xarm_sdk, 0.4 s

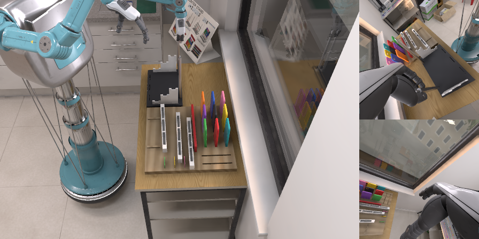R 539 -72 751, 0 0 -100, 100 0 0, 96, tips 15 -12 123, 21 106 124, 4 106 125. L 398 555 305, -26 32 -91, -57 71 41, 6, tips 14 -33 124, 22 -59 126, 4 -51 124. Base. Camera 1171 -928 1466, -31 59 -75, 89 46 0
right.set_servo_cartesian([539.1, -72.3, 751.0, 180.0, -0.1, 90.0])
right.set_gripper_position(850)
right.move_thumb(15.0, -12.0, 123.1)
right.move_index(21.2, 105.6, 124.3)
right.move_middle(4.0, 106.3, 125.3)
left.set_servo_cartesian([398.1, 554.8, 305.1, 156.0, -0.1, -141.3])
left.set_gripper_position(57)
left.move_thumb(14.2, -33.5, 124.0)
left.move_index(21.9, -58.5, 125.7)
left.move_middle(4.0, -51.3, 123.9)
base.move(0.0, 0.0, 0.0)

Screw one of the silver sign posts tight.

right.set_servo_cartesian([538.5, -72.9, 751.2, 180.0, -0.1, 90.0])
left.set_servo_cartesian([394.1, 554.5, 305.0, 155.8, -0.3, -196.4])
left.set_gripper_position(0)
left.move_thumb(17.4, -44.1, 121.0)
left.move_index(20.8, -49.3, 122.5)
left.move_middle(4.2, -50.9, 123.7)
base.move(0.1, -0.2, 0.0)
